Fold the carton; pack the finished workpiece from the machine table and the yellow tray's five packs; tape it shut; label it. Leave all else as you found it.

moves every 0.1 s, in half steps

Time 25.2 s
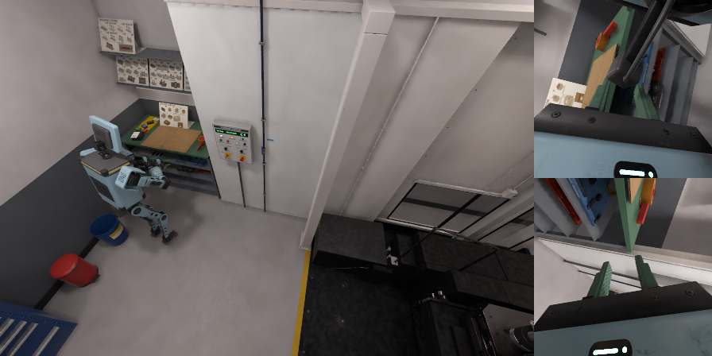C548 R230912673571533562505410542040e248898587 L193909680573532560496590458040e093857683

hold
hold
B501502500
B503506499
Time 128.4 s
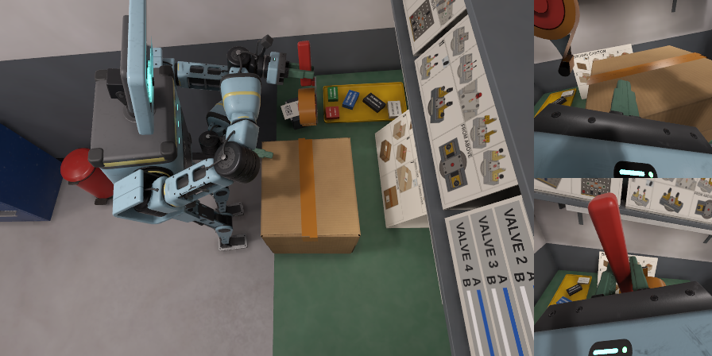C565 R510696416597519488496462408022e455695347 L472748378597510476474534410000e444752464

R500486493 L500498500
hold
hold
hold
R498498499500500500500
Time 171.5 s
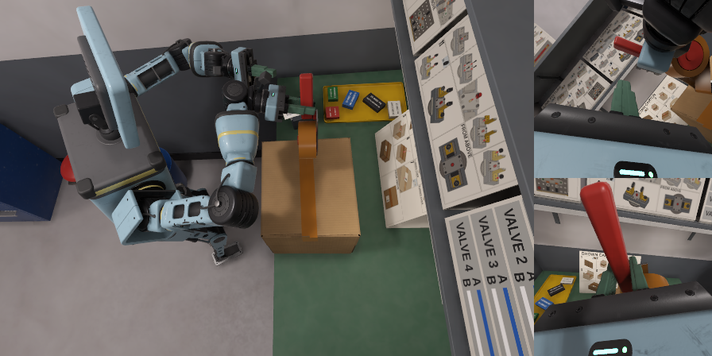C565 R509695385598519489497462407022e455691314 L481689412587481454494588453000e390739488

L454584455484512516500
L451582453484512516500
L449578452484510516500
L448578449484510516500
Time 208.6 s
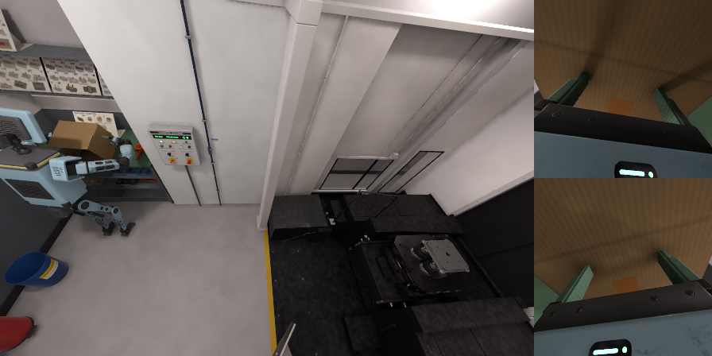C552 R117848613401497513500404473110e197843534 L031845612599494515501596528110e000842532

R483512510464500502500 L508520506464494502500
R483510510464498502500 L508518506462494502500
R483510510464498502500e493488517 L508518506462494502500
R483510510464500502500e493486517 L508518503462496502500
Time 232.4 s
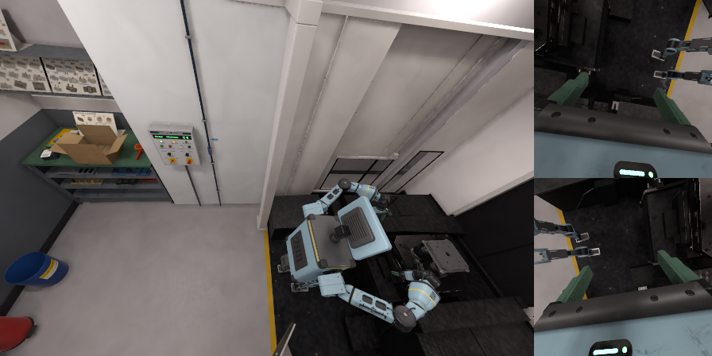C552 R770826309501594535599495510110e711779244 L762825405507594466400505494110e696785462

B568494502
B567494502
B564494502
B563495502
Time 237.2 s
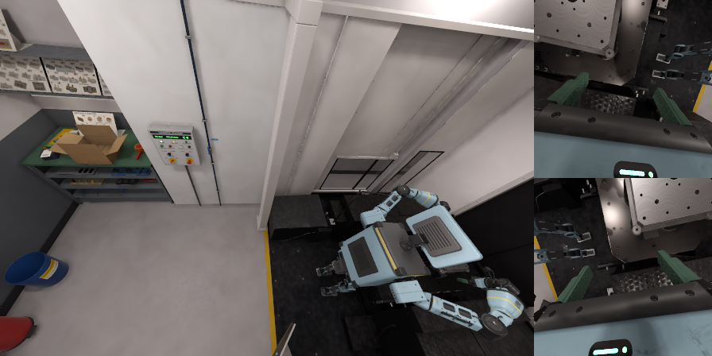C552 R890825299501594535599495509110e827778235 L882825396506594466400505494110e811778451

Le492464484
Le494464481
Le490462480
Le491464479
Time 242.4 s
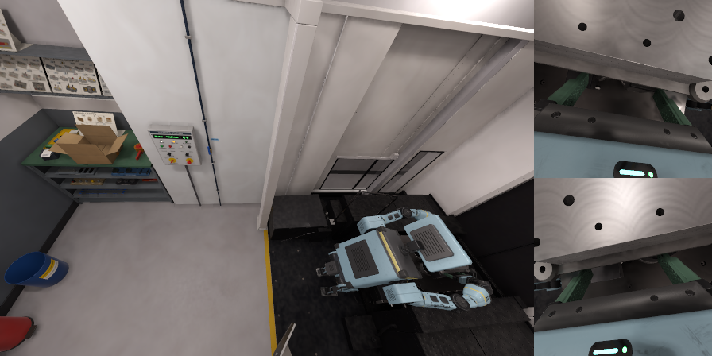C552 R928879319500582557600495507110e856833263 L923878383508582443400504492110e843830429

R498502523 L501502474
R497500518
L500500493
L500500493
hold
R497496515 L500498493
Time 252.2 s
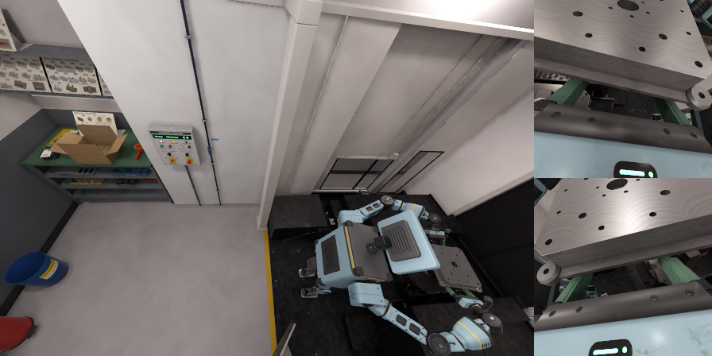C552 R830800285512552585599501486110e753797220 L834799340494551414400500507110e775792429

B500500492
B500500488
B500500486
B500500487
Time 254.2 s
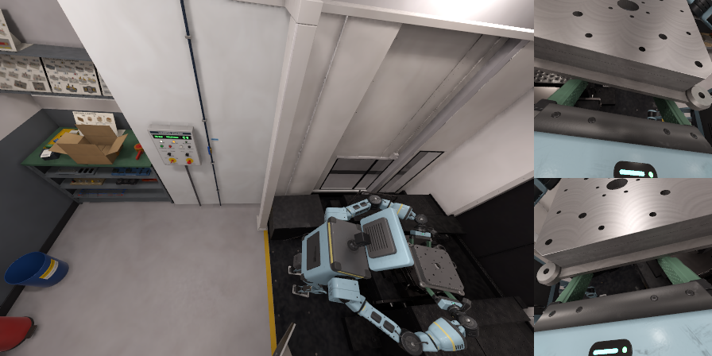C552 R794800283516552584598501481110e716797221 L801799337490551415401500512110e749792430

B453500499
B451500499
B448500500
B445500500
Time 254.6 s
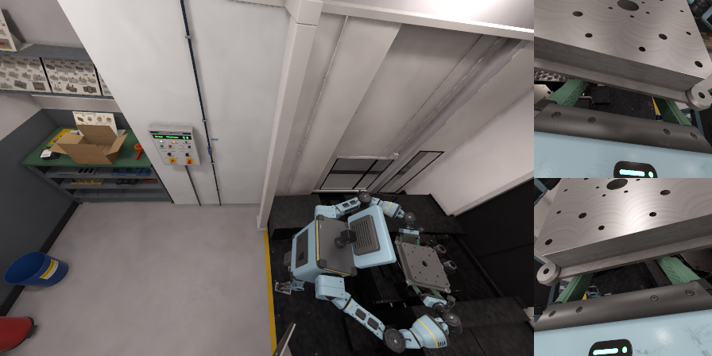C552 R775800285516552584598501481110e695797224 L783799340489551415401500512110e728792433

B442500499
B440500499
B438500499
B436500499
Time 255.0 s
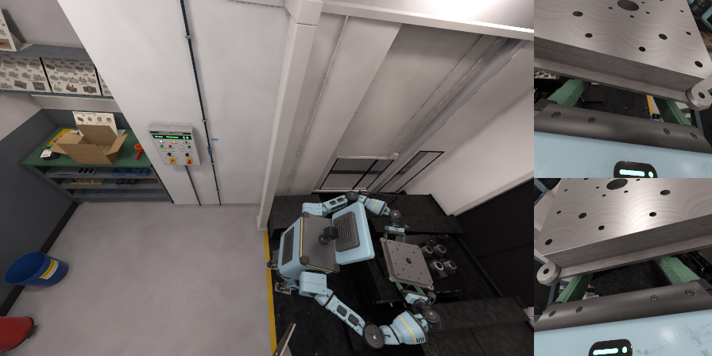C552 R749800289516551584598501480110e669797228 L757799344489551415401500513110e703792437

B435500499
B433500500
B430500500
B429500499
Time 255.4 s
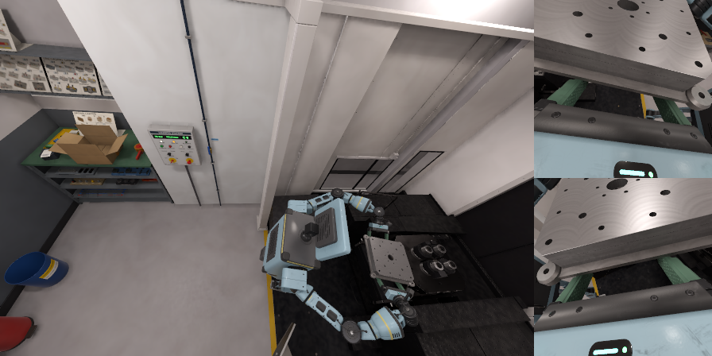C552 R717800294516552584598501480110e640797233 L724799349489551415401500513110e674792441

B428500499
B427500499
B426500499
B425500499
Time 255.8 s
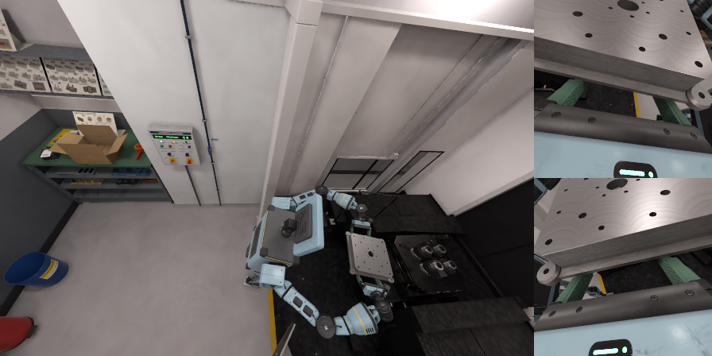C552 R685800299517552584598501480110e608797238 L692799353489551415401500513110e643792446

B424500499
B424500499
B424500499
B423500499
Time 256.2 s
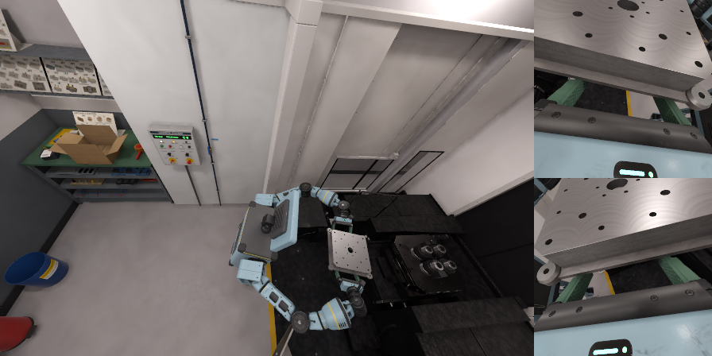C552 R652800304517552584598501480110e575797243 L659799359489551415401500513110e610792451

B424500499
B424500499
B424500499
B424500499
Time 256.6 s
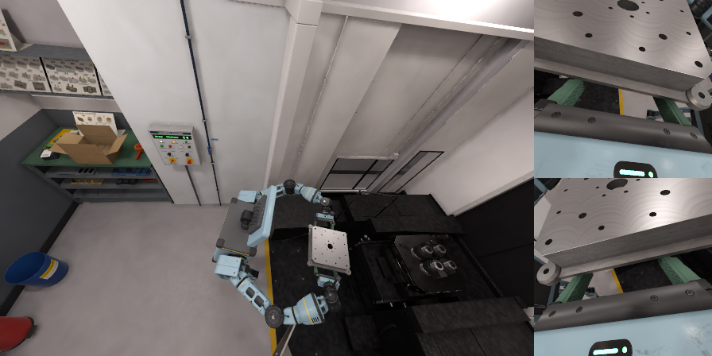C552 R623800309517552584598501479110e542797249 L631799363488551415401500514110e578792456

B425500499
B426500500
B427500500
B428501499
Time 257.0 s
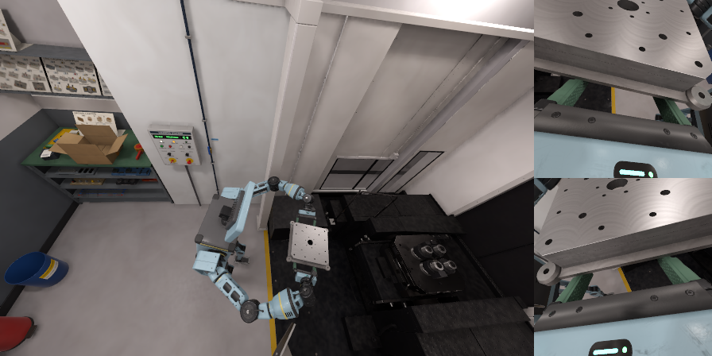C552 R587800315517551584598501479110e509797254 L595799369488551415401500514110e546792462

B430501499
B432500499
B433500499
B435500499
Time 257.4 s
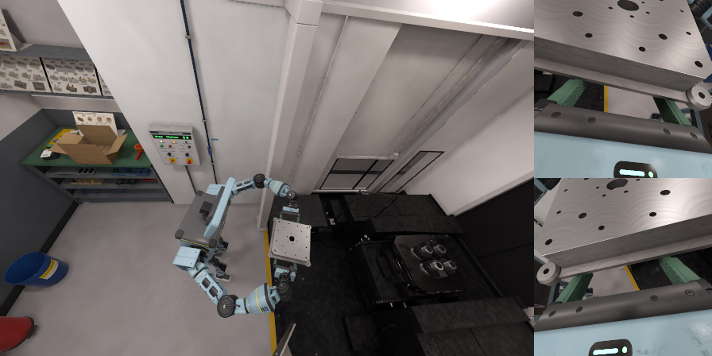C552 R558800319518551584598501479110e480797259 L566799374488551415401500514110e517792467

B437500499
B439500499
B441500500
B443500500
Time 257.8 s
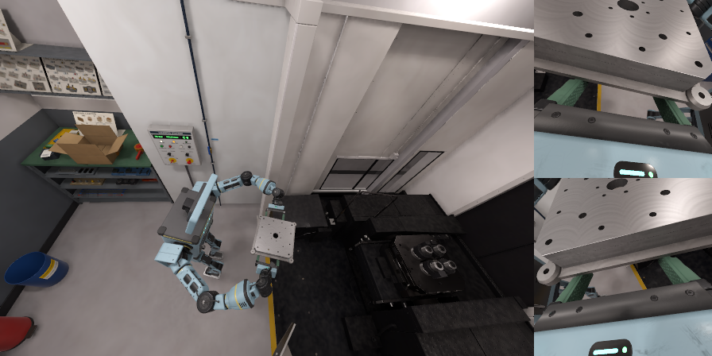C552 R535800323518552584598501479110e453797264 L543799378488551415401500514110e491792471

B446500499
B449500499
B452500499
B455500500
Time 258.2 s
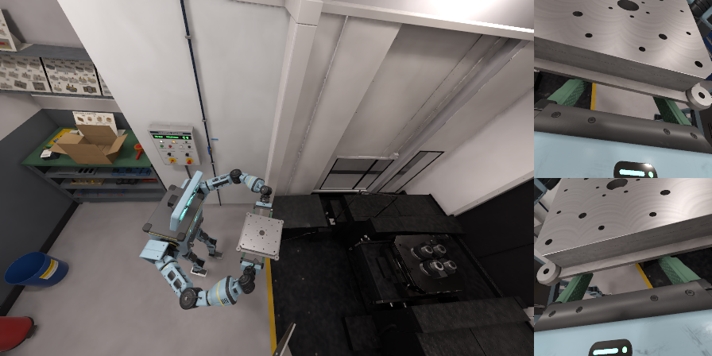C552 R512800327518552584598501479110e430797268 L521799381488551415401500515110e469792475

B458500500
B461500500
B464500499
B467500499
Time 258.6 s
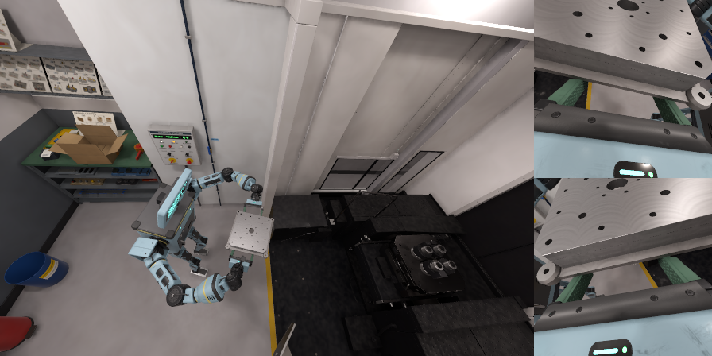C552 R495800330518552584598501478110e413797271 L504799384488551415401500515110e452792478

B470500500
B473500500
B477500500
B481500500
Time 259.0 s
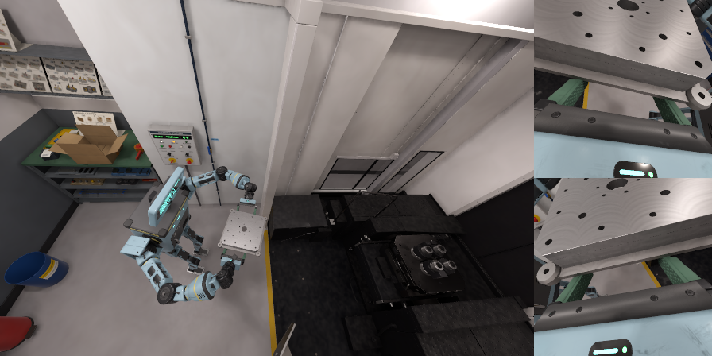C552 R482800332518552584598501478110e402797273 L491799387488551415401500515110e440792480

B484500500
B488500499
B491500499
B495500500
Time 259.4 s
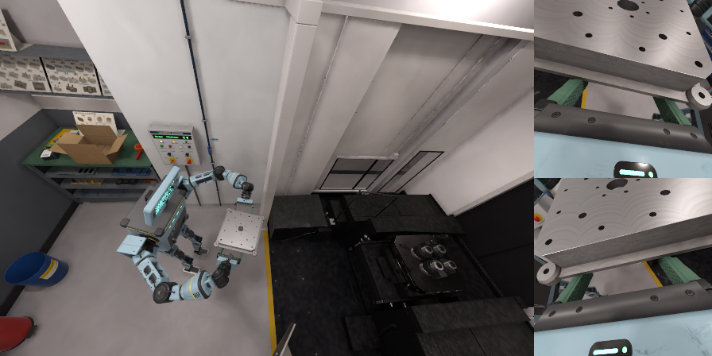C552 R478800333518552584598501478110e396797274 L486799387487551415401500515110e435792481

hold
hold
hold
hold
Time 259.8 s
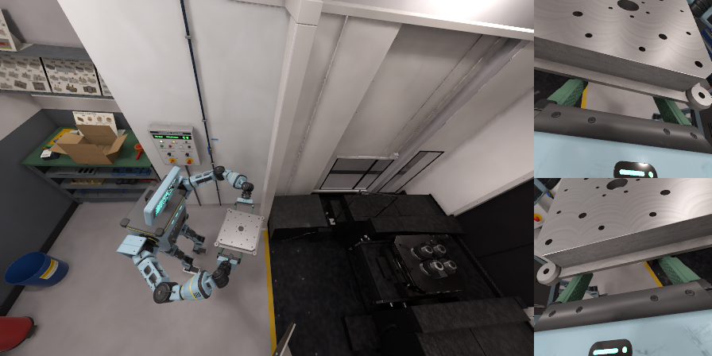C552 R478800333518552584598501478110e396797274 L486799387487551415401500515110e435792481

hold
hold
B499500500
B495500500
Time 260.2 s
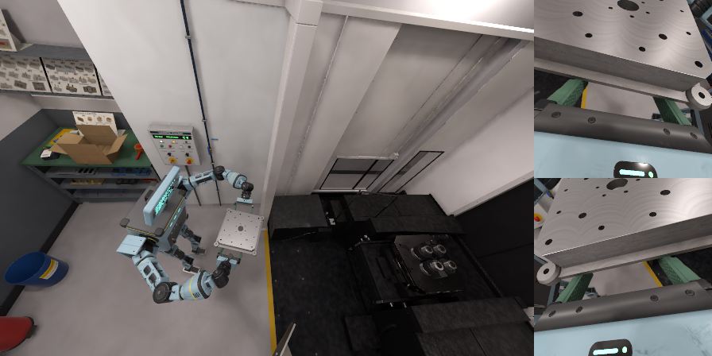C552 R477800333518552584598501478110e395797274 L486799387487551415401500515110e434792481

B490500500
B485500500
B481500500
B476500500
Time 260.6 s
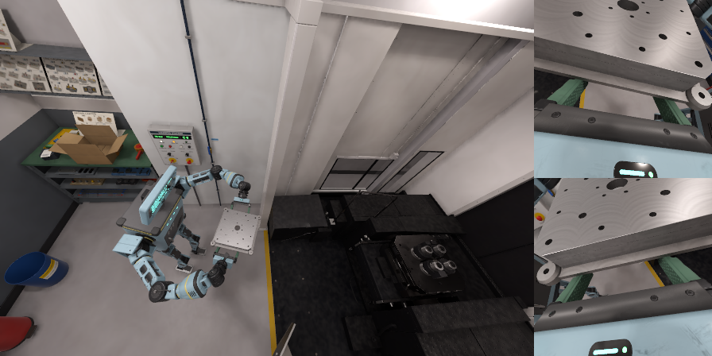C552 R471800334518552584598501478110e390797275 L479799388487551415401500515110e429792482

B472500500
B467500500
B463500500
B459500500
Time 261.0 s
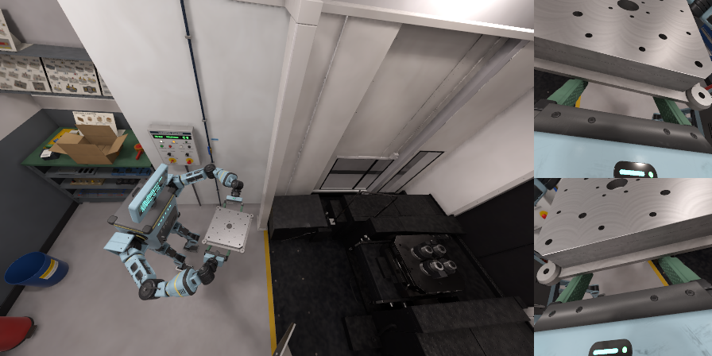C552 R459800336518552584598501478110e376797277 L467799391487551415401500515110e415792485

B455500500
B452500501
B448500501
B445500500
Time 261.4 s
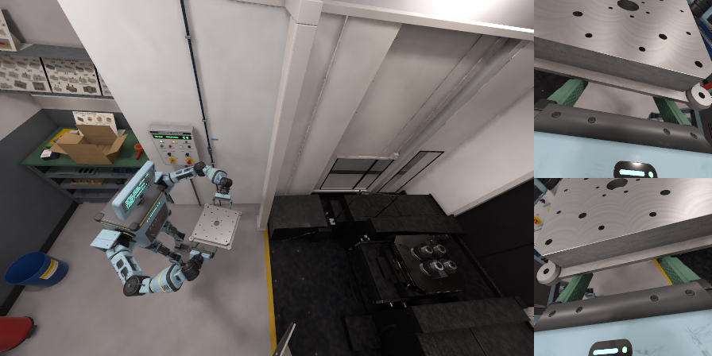C552 R438800340518552584598501478110e356797281 L446799395487551415401500515110e394792489

B442500500
B439500500
B436500500
B434500500
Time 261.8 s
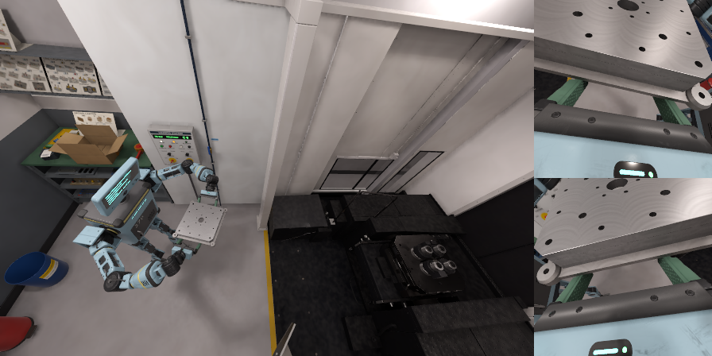C552 R408800346518552584598501478110e330797286 L417799400487551415401500515110e368792493

B431500500
B429500500
B428500500
B428500501
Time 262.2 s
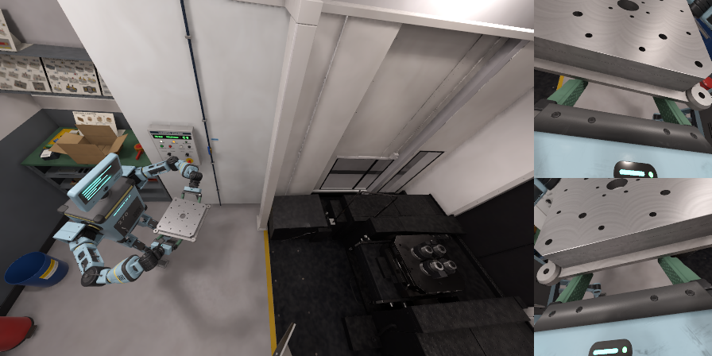C552 R378800351518552584598501478110e300797291 L386799406488551415401500515110e338792499

B426500501
B425500500
B425500500
B425500500
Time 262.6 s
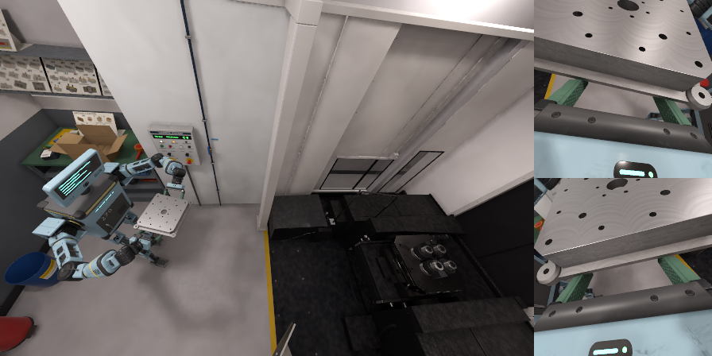C552 R350800357518552584598501479110e268797297 L358799411488551415401500514110e306792505

B425500500
B426500500
B427500501
B427500501
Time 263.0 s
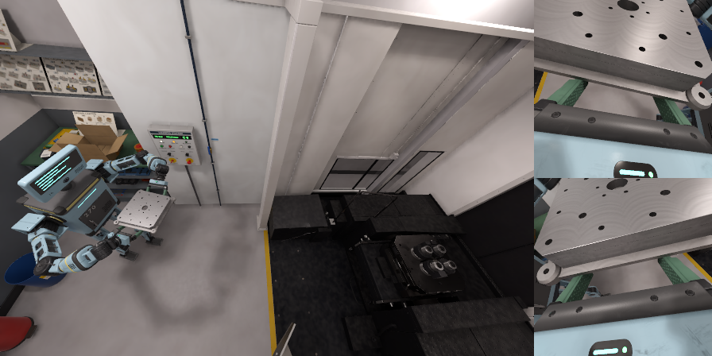C552 R318800363518552584598501479110e236797303 L326799417488551415401500514110e274792511

B429500500
B431500500
B432500500
B434500500
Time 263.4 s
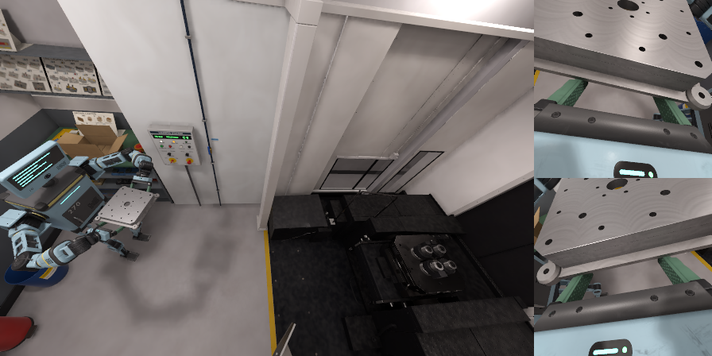C552 R288800368518551584598501479110e206797308 L296799422488551415401500514110e244792516

B437500500
B440500500
B442500500
B445500501
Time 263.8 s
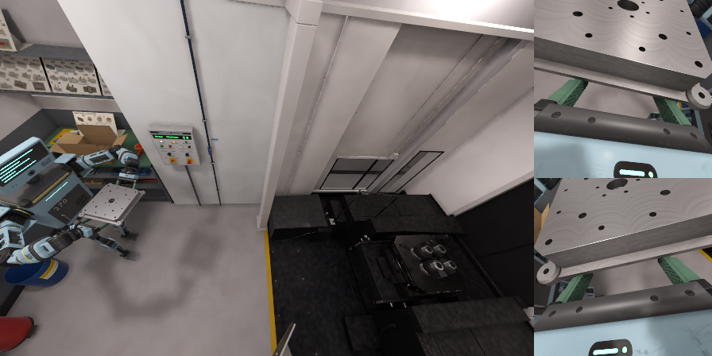C552 R258800373518552584598501479110e180797313 L267799428488551415401500514110e218792521

B449500501
B453500500
B457500500
B460500500
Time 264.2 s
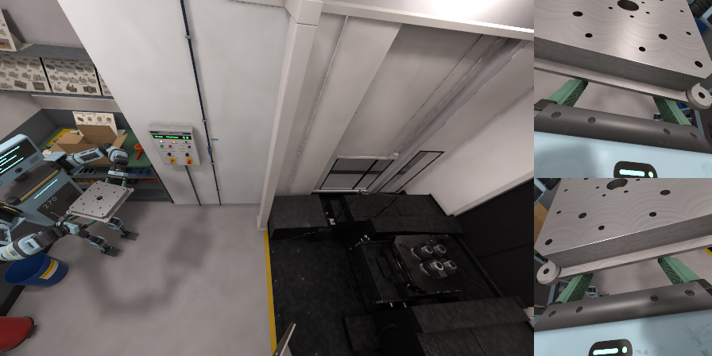C552 R241800377518552584598501479110e159797317 L249799431488551415401500514110e197792525

B464500500
B469500500
B473500500
B478500500
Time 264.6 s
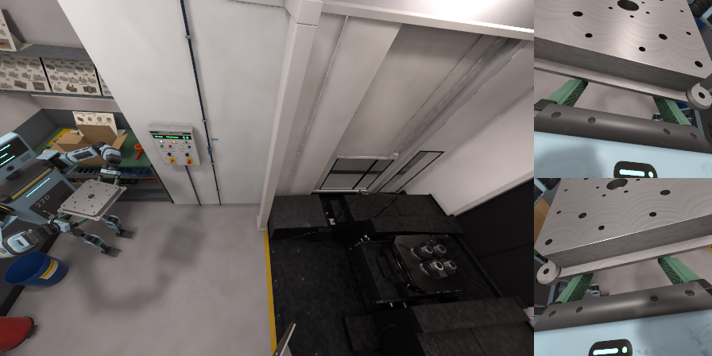C552 R226800379518552584598500479110e146797319 L234799434488551415401500514110e183792527

B482500500
B487500500
B492500500
B496500500
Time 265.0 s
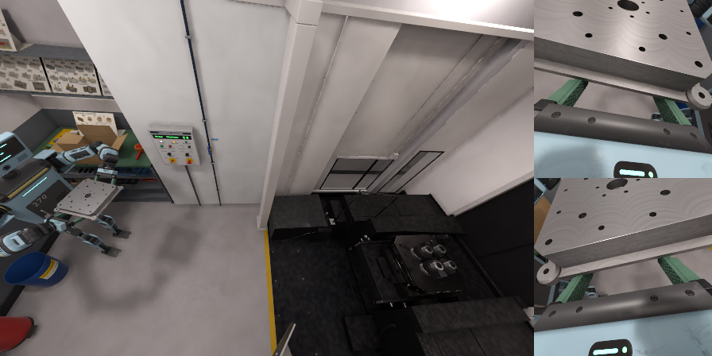C552 R221800380518552584598500479110e140797320 L229799435488551415401500514110e177792528

hold
hold
hold
hold
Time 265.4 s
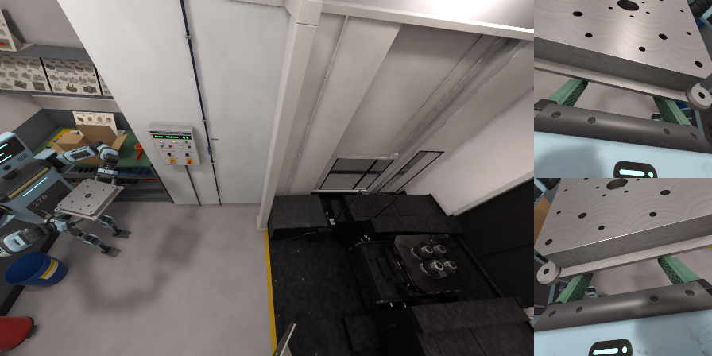C552 R221800380518552584598501479110e139797320 L229799434488551415401500514110e177792528

hold
hold
B500500501
B500500504
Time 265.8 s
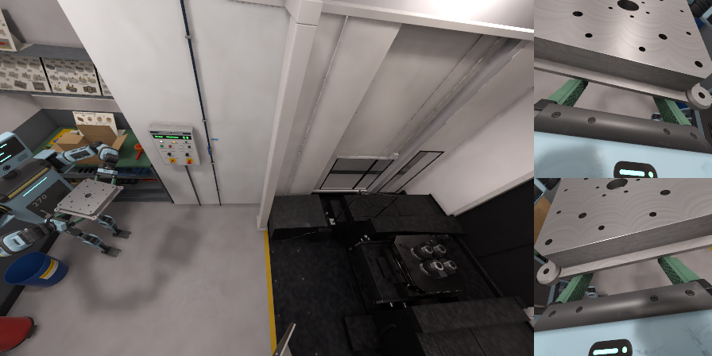C552 R221800380518552584598501479110e140797321 L229799435488551415401500514110e177792528

B500500506
B500500508
B500500509
B500500511
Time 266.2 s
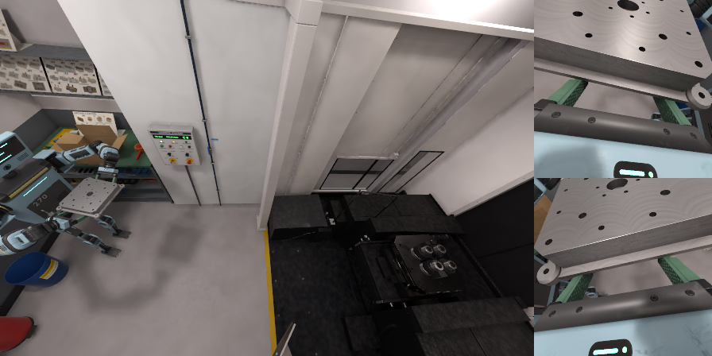C552 R223800384515552584598501482110e142797322 L229799438490551415401500511110e175792530

B500500512
B500500514
B500500515
B500500516
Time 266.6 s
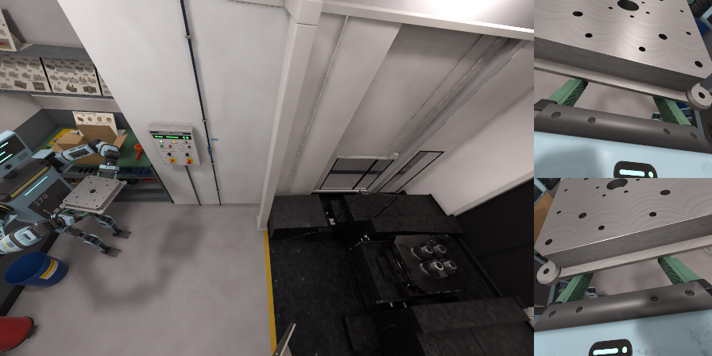C552 R225800390512552585599501486110e147797324 L229799445494551414400500507110e171792534

B500500517
B500500517
B500500517
B500500517
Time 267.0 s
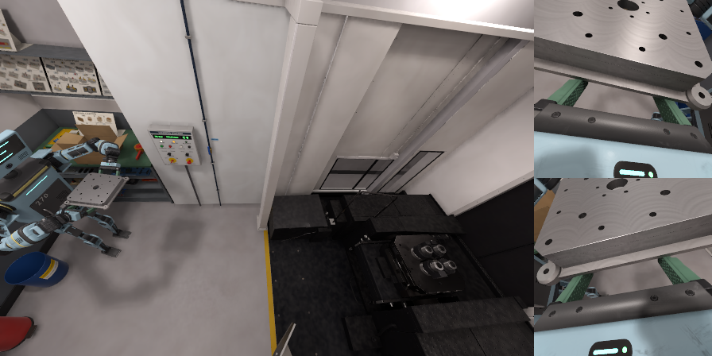C552 R227800396508552585600501490110e153797328 L229799451498551414400500503110e166792538

B500500517
B500500516
B500500516
B500500515
